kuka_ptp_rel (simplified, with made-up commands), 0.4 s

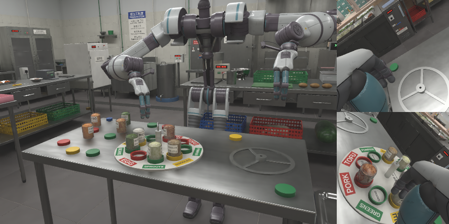R joints 46 53 -47 120 50 -63 16, 589 -160 128, 0 0 -100, 79 62 0, 80, tips 21 7 153, 29 108 155, 6 108 154. L joints 72 87 -69 123 57 -53 47, 578 440 247, 1 0 -100, -100 -1 -1, 75, tips 21 -10 153, 30 -106 155, 6 -106 155. Torso joints 539. Base. Camera 1666 423 445, -89 -37 -25, -38 92 -3

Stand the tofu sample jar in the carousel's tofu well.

R: PTP_REL {A1 0.96, A2 7.55, A3 -0.15, A4 -4.17, A5 21.20, A6 6.11, A7 -28.16}
R: GRIP(80.2)
L: GRIP(75.6)
